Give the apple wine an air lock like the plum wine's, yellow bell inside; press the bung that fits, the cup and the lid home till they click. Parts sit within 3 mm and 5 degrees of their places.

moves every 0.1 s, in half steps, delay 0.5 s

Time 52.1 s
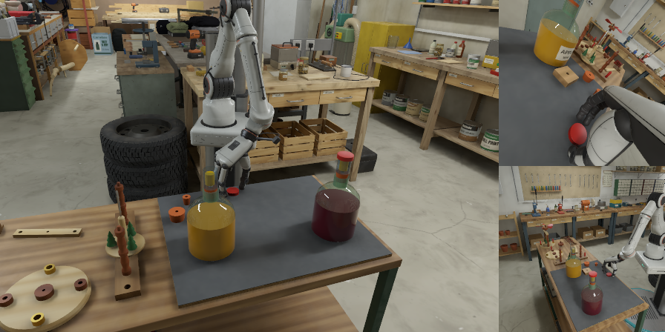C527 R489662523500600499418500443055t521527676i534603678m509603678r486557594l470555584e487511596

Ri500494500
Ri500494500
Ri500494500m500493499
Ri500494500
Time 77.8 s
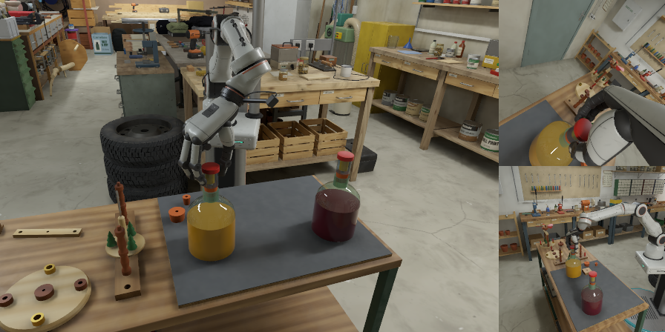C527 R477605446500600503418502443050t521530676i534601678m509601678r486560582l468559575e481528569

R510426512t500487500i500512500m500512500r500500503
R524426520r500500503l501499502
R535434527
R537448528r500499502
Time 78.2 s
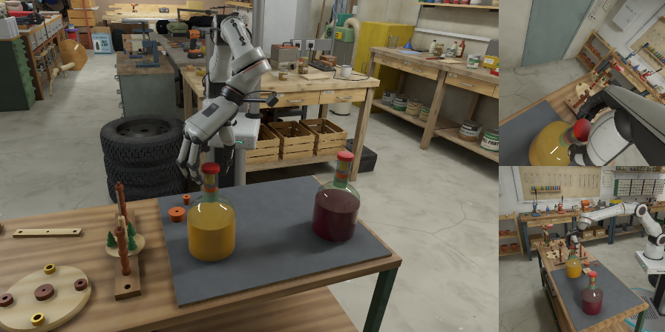C527 R477602446500600503418502443061t521526676i534607678m509608678r486558588l469556582e481528569

R531458525
R515478516
R503494506
hold
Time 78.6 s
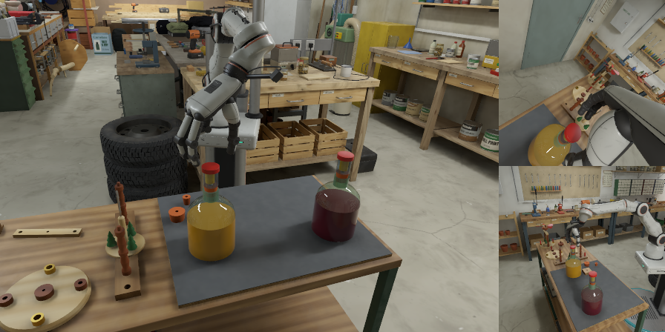C527 R480587449500600502418502443089t521511676i534621678m509622678r486558592l470556584e482525572

hold
hold
hold
hold
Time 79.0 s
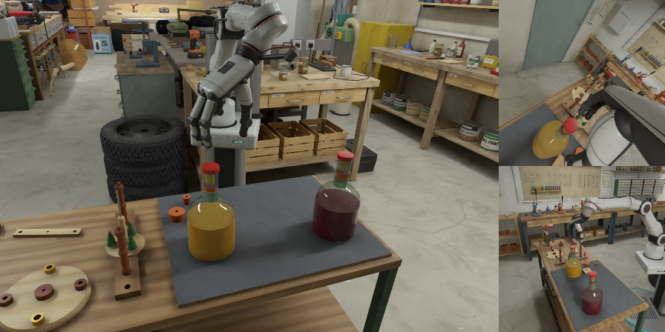C527 R486580453500600502418501443090t521510676i534621678m509622678r486557594l470555585e483524574

hold
hold
hold
hold
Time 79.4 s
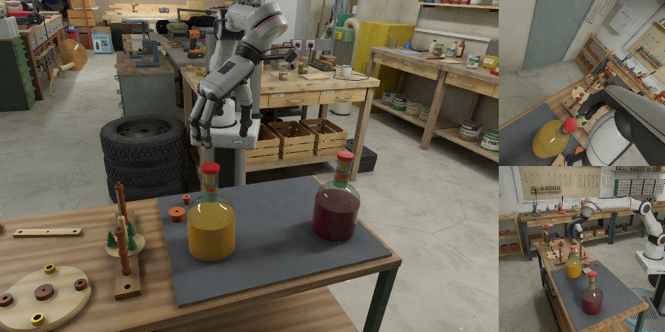C527 R486580453500600503418502443090t521510676i534621678m509622678r486557594l470555585e483524574

hold
hold
hold
hold
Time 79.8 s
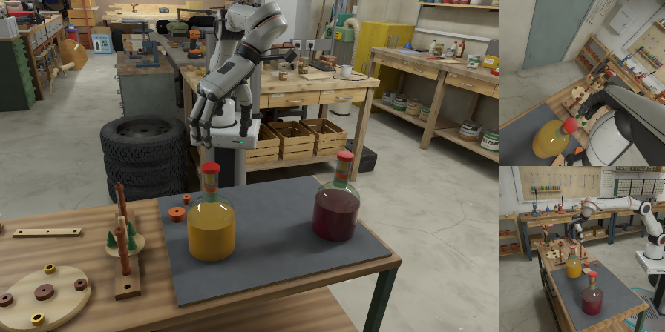C527 R486580453500600503418502443090t521510676i534621678m509622678r486557594l470555585e483524574

hold
hold
hold
hold
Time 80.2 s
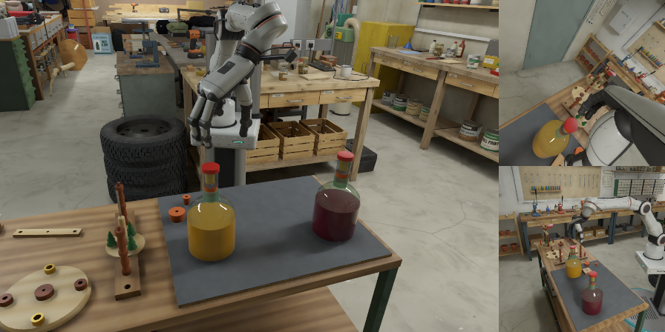C527 R486580453500600503418502443090t521510676i534621678m509622678r486557594l470555585e483524574

done
